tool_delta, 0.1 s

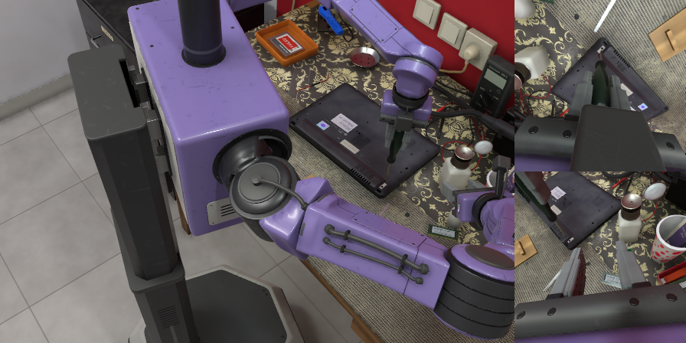R 405 918 696, -9 58 81, 99 0 10, 42. L 294 910 818, 0 100 0, -97 0 24, 23. Base. Camera 1096, 0 78 63, 100 1 0

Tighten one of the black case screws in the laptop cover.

R500500500 L500501501500500501477 B500500500
